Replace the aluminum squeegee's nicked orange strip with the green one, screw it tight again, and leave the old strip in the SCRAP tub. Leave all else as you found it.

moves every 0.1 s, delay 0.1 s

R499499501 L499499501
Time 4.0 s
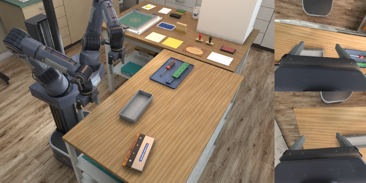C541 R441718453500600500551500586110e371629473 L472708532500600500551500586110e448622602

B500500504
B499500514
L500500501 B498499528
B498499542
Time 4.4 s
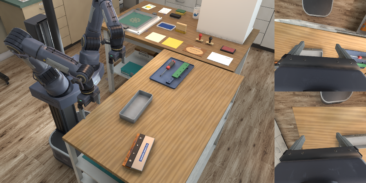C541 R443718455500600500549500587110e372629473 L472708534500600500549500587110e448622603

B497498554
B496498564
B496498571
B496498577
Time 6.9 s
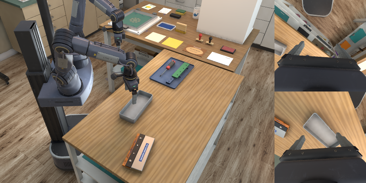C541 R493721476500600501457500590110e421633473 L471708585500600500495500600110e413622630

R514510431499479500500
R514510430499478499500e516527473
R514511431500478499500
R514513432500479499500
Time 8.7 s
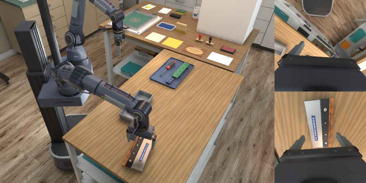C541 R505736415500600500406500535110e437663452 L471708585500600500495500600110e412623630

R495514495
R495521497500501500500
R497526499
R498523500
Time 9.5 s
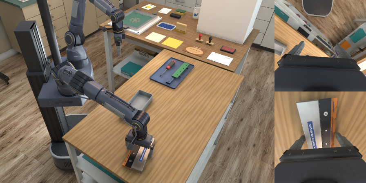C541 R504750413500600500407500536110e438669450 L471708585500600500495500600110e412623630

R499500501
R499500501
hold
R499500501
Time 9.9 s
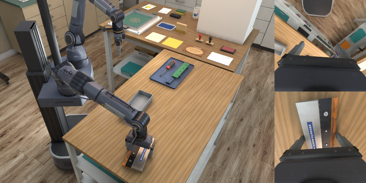C541 R504751413500600500407500536110e438669450 L471708585500600500495500600110e412623630

hold
hold
hold
hold
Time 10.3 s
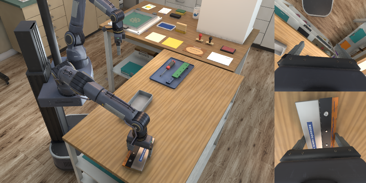C541 R504751413500600500407500536097e438669450 L471708585500600500495500600110e412623630

hold
hold
R498498502
R498497502
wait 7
R499495501
R498491502
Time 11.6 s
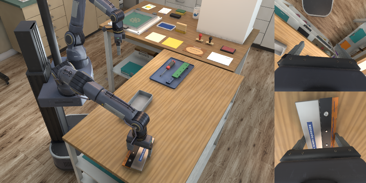C541 R503751414500600500407500536097e438668450 L471708585500600500495500600110e412623630

R492482505
R484475509
R473474514499501500500
R465477519500502500500
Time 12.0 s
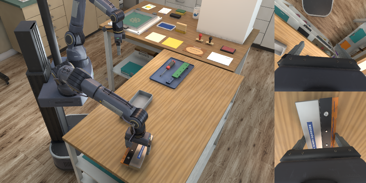C541 R499745416500600500407500537097e431659451 L471708585500600500495500600110e412623631

R459482522500503500500e465464510
R457486523e465466512
R457491524500502500500e469470515
R456494525500503500500
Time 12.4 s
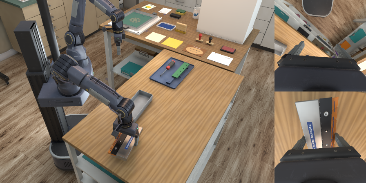C541 R485739423500600500408500539097e420648455 L471708585500600500495500600110e412622630

R455497524500503501500
R455499523500502501500
R455503523500502500500
R458505523500503500500
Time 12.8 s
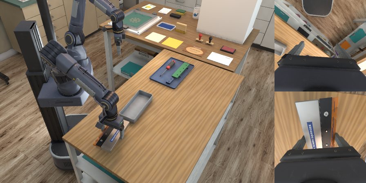C541 R467739433500600499410500543097e409637464 L471708585500600500495500600110e413623630

R461509521
R469512517500501500500
R480511511
R490507506
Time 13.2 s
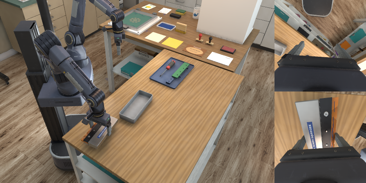C541 R451744442500600499411501545097e403630472 L471708585500600500495500600110e413623630

R496502502
hold
hold
hold
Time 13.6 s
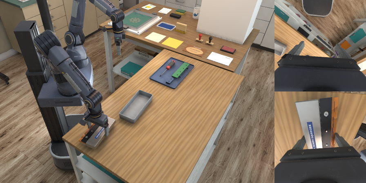C541 R449746443500600500411500545097e403631471 L471708585500600500495500600110e413623630

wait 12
R499498501
R499500501
R499503502
R499506502
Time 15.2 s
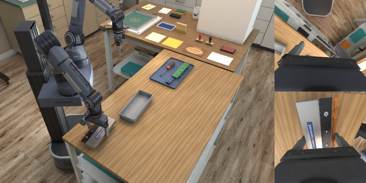C541 R449747443500600500411500545097e403631471 L471708585500600500495500600110e413623630

R499507502
R499506501
R499504501
R499502501
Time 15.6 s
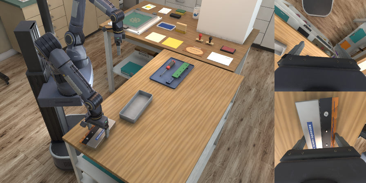C541 R450750443500600500411500545097e404633468 L471708585500600500495500600110e413623630

R499499501501500500512
hold
hold
hold
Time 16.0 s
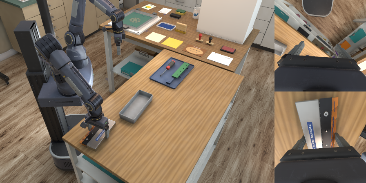C541 R450751443500600500411500545105e405633468 L471708585500600500495500600110e413622630

R499499501
hold
hold
R499491501
R499483501
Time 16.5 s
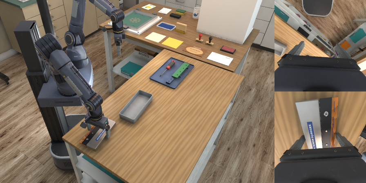C541 R450750443500600501411500545109e404632469 L471708585500600500495500600110e413623630

R499476501500502500500
R500473503502503501500
R504469508504506502500
R508466516505508503500
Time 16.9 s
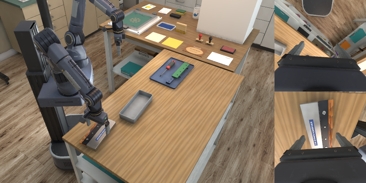C541 R450739445499600503413497549109e402629475 L471708585500600500495500600110e413623630

R516460528506510503500
R524455539506510503460
R528455546506510503460
R531457549506510504460
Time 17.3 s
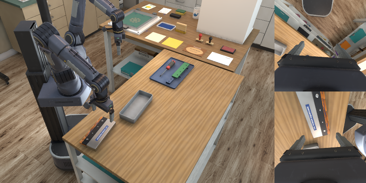C541 R460722459495599511421489561099e400625481 L471708585500600500495500600110e413623630

R532461551507509504460
R534463552507509504470
R534464552506510504500
R535464554506510505500e522511483
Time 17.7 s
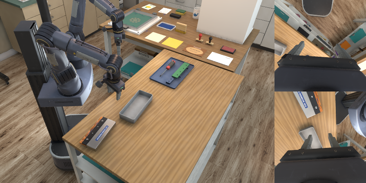C541 R474706480492597521431479570055e404627478 L471708585500600500495500600110e413623630

R534466553506509505500e529514482
R535466554506509505500
R535467555506510505500
R535469555506510505500
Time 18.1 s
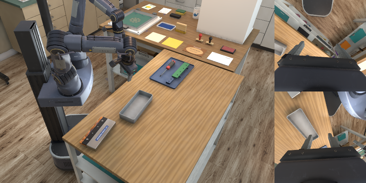C541 R489692501488595530443469576055e418633473 L471708585500600500495500600110e413622630

R536469556506510505500
R535470554505509506500
R535470554505509506500
R532473550505509506500
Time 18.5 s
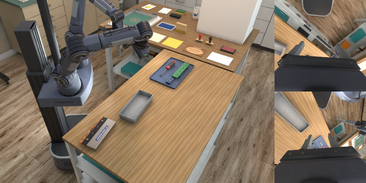C541 R504680524484591538456459580055e439640478 L471708585500600500495500600110e413622630

R525479539505509506500
R517486528505508505500
R508493514503506503500
R502496505502503502500
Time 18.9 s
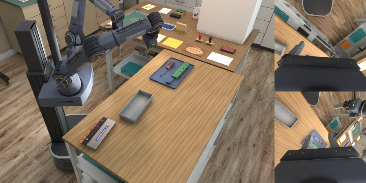C541 R512674536482587545468451581055e450644487 L471708585500600500495500600110e412622630

hold
hold
hold
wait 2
R498500499
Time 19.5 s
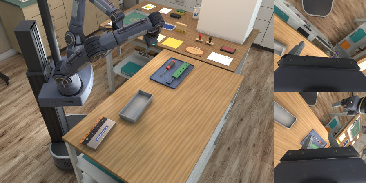C541 R512673536482587546469450581055e451645487 L471708585500600500495500600110e412622630

hold
hold
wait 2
B500500495
B501500485
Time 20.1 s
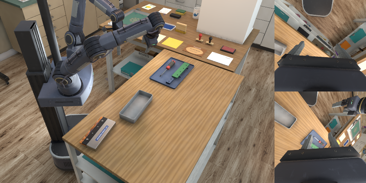C541 R512673536482587546469450581055e450645486 L471708585500600500495500600110e413622630

B501501473
B502501461
B502502451
B503502443
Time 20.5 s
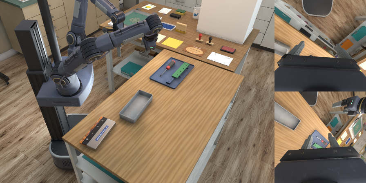C541 R510673527485587547475450583055e445645482 L472708579500600500502500600110e417622628

B503502435
B503502426
B503502423
B504502419
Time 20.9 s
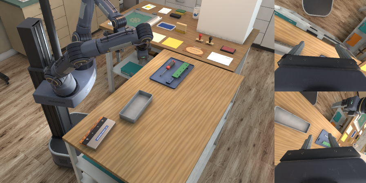C541 R501673501495587550493450586055e425645470 L475708560500600500523500597110e433622618

B504502419
B504502418
B504502419
B504502421
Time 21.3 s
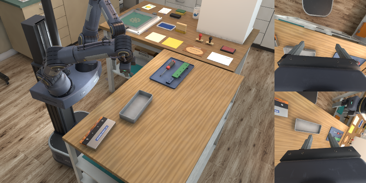C541 R487673478506587550511450586055e409645464 L473708541500600500543500590110e443622608

B503502426
B503502434
B502502441
B502502449
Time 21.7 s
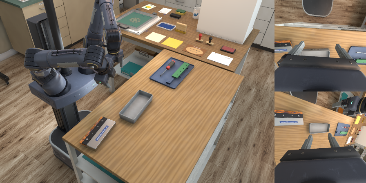C541 R467673458516587547529450582055e389645460 L467708522500600500561500579110e452622594

B502501460
B502501472
B501501482
hold
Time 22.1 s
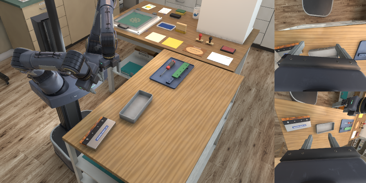C541 R454673448522587545539450577055e376645460 L462708512500600500571500571110e457622585

hold
hold
hold
L502500503500504500460
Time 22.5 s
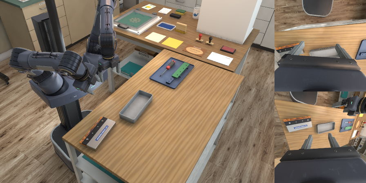C541 R453673448522587545540450577055e375645461 L462708511500600500571500570110e457622585

L507501507500509500460
L519503517500514500460
L532506527501518499500
L544509536501520499460
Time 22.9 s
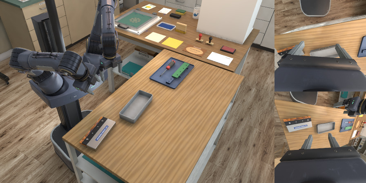C541 R453673448522587545540450577055e376645460 L467709516500600501581500559100e458623590

L551510542501520500462
L554511545501519500500
L554511545501520499500
L555512545501520499500
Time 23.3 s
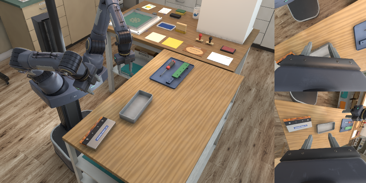C541 R453673448522587545540450577055e376645460 L489714532500600502594499535055e459623598

L554512545501520499500
L554512544501520499500
L554512544501520499500
L554513544501520500500
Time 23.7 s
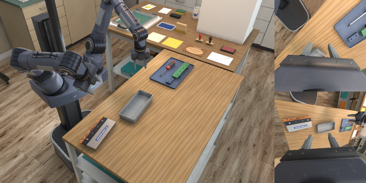C541 R453673448522587545540450577055e376645460 L512719551501600502600498506055e463625599

L554514544501520500500
L554515543501520499500
L554516543501520499500
L553517543501520499500
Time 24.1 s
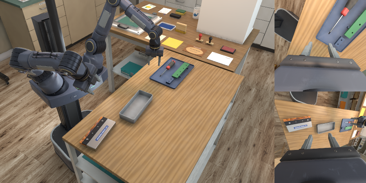C541 R453673448522587545540450577055e375645460 L534725569502600503598499479055e473630597

L551519542501520500500
L543520535501521500500
L533519526501520499500
L519513514501516499500
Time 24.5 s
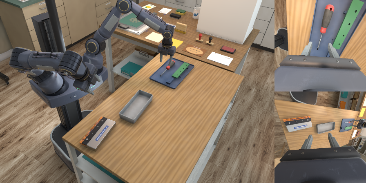C541 R454673448522587544540450577055e375645461 L554734585502600504587500452055e486639597

L508507506501511499500
L501502501501506500500
L499500500
hold
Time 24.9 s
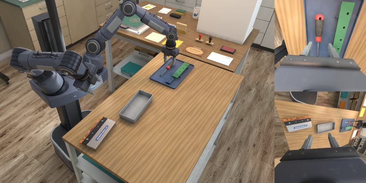C541 R453673448522587544540450577055e375645461 L558737587503600505580500440055e488641597

hold
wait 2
R498499500 L498498500
hold
R498500500 L498498500
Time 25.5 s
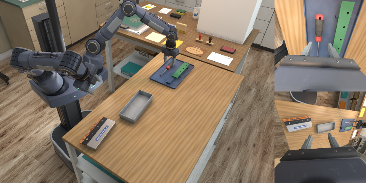C541 R453673448522587545540450577055e375645461 L558737587503600505580500440055e488641597

R498500500
hold
hold
L499499502
L499501504500499499500
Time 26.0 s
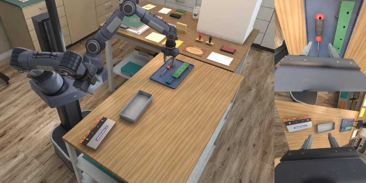C541 R453673448522587545540450577055e375645460 L558736587503600505580500440055e488640597

L499508507
L498517509500498499500
L499526508
L500529505
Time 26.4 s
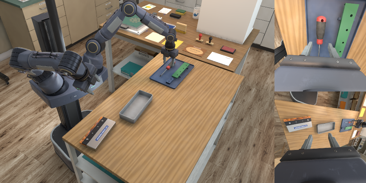C541 R453673448522587545540450577055e375645460 L558743590504600505581499442055e490642598

L500526502
L499517501
L499507501
L499502501
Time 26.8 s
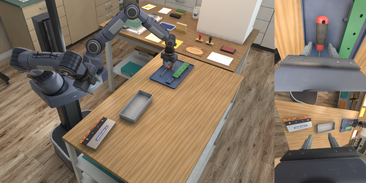C541 R453673448522587545540450577055e375645460 L558751591504600505581500442055e493645597

L499500500
hold
L499499500500500500460
L499499500500500500460
L499499500500500500460
